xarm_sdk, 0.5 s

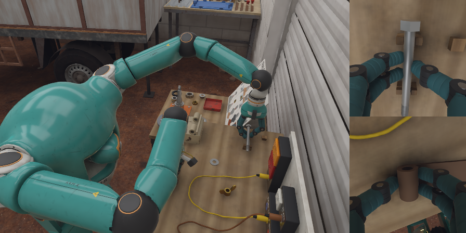R 357 49 21, -2 -9 -100, -23 -97 9, 22, tips 0 -19 146, 12 19 147, -12 20 147. L 558 349 36, 0 0 -100, 99 13 0, 5, tips 0 12 145, 12 -11 146, -12 -11 146. Base. Camera 563 -453 692, -29 74 -61, 93 37 0
right.set_servo_cartesian([357.1, 49.3, 20.6, 174.7, -0.4, -13.5])
right.set_gripper_position(146)
right.move_thumb(0.0, -19.3, 146.1)
right.move_index(11.5, 19.4, 147.0)
right.move_middle(-11.5, 19.5, 147.1)
left.set_servo_cartesian([557.6, 349.4, 35.9, 179.8, 0.1, 97.4])
left.set_gripper_position(37)
left.move_thumb(0.0, 11.5, 144.6)
left.move_index(11.5, -11.0, 146.3)
left.move_middle(-11.5, -11.1, 146.4)
base.move(0.0, 0.0, 0.0)

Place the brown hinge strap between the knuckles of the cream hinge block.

right.set_servo_cartesian([357.0, 49.4, 20.6, 174.8, -0.4, -13.5])
right.set_gripper_position(27)
right.move_thumb(0.0, 2.6, 134.8)
right.move_index(11.5, 3.6, 139.8)
right.move_middle(-11.5, 2.8, 139.9)
left.set_servo_cartesian([504.2, 390.8, 74.7, 179.8, 0.1, 97.4])
left.set_gripper_position(0)
left.move_thumb(0.0, -9.2, 133.5)
left.move_index(11.5, 5.7, 138.6)
left.move_middle(-11.5, 6.1, 138.6)
